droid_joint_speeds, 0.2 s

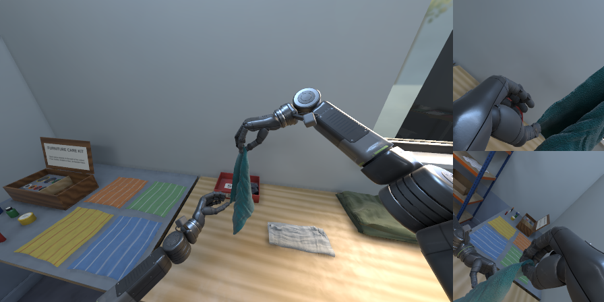R joints 98 17 -69 55 130 -77 -53, 535 24 1253, -3 37 -93, -8 92 38, 0, tips 14 45 122, 23 56 125, 4 56 125, -12 50 122, -28 52 109. L joints 15 31 -33 106 138 13 -23, 535 93 1023, 50 -87 1, -85 -49 -17, 27, tips 15 -26 125, 21 -68 126, 4 -68 125, -13 -68 122, -28 -71 109. Torso joints 348. Base. Head 9 26. Camera 88 15 1471, 88 14 -45, 15 -99 0

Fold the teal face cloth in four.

[0.00, 0.00, 0.00, 0.00, 0.00, 0.00, 0.00, 1.00, 0.000, 0.000, 0.000, 0.000, 0.000, 0.000, 0.000, 0.000, 0.000, 0.000, 0.000, 0.000, 0.000, 0.000, 0.000, 0.13, -0.11, -0.12, -0.09, -0.01, 0.08, -0.03, 0.72, 0.000, 0.000, 0.000, 0.000, 0.000, 0.000, 0.000, 0.000, 0.000, 0.000, 0.000, 0.000, 0.000, 0.000, 0.000, 0.000, 0.000, 0.000, 0.00, 0.00, 0.00]
